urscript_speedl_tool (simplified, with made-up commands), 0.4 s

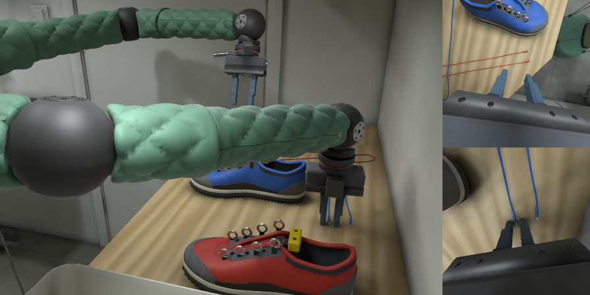R 223 454 692, 0 100 0, 97 0 -23, 16. L 56 293 1039, -10 94 -33, -96 0 29, 36. Base. Camera 467, 0 38 92, 100 1 0

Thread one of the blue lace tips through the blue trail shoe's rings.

right: speedl(in_tool([0.000, 0.000, 0.000, 0.01, 0.02, 0.00]), a=5)
right: rq_move(255)
left: speedl(in_tool([-0.002, 0.001, -0.001, 0.00, 0.00, 0.00]), a=5)
left: rq_move(171)
set_base([0.000, 0.000, 0.000])
